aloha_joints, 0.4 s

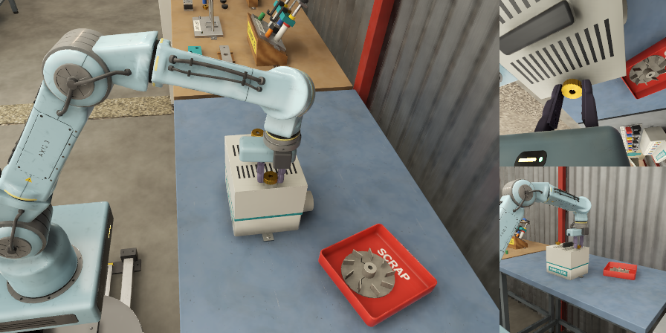R joints -3 26 -11 78 -22 90 64, 595 -34 167, 0 0 -100, 99 -14 0, 28. Torso joints 393. Base. Camera 437 -581 715, 13 72 -68, 99 -15 3
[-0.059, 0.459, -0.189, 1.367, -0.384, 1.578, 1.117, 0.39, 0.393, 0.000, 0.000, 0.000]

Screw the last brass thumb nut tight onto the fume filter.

[-0.177, 0.460, -0.398, 1.404, -0.279, 1.564, 1.902, 0.02, 0.393, 0.000, 0.000, 0.000]
